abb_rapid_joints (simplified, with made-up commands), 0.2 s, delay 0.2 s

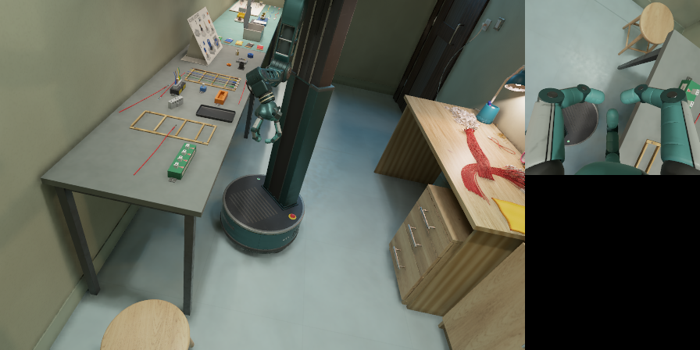R joints -31 -1 107 45 -93 75, 346 271 950, 29 30 -91, 71 -70 0, 26, tips 0 -22 137, 19 11 136, -18 10 136. Torso joints 825. Base. Camera 1011 1074 1620, -52 -59 -62, -82 55 16
MoveAbsJ [-31.5,-0.5,107.3,44.5,-93.1,75.0], v10, fine, tool0;
g_MoveTo 25.8;
Set_thumb [0.0,-21.7,136.6];
Set_index [18.5,10.7,136.4];
Set_middle [-17.8,10.3,136.1];
Set_torso [824.7];
Set_base [0.0,0.0,0.0];

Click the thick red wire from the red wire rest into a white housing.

MoveAbsJ [-31.1,-0.6,107.2,44.7,-93.2,74.7], v400, fine, tool0;
g_MoveTo 25.5;
Set_thumb [0.0,-22.1,136.3];
Set_index [18.3,10.0,136.2];
Set_middle [-17.2,10.2,135.7];
Set_base [60.0,-6.4,-12.7];
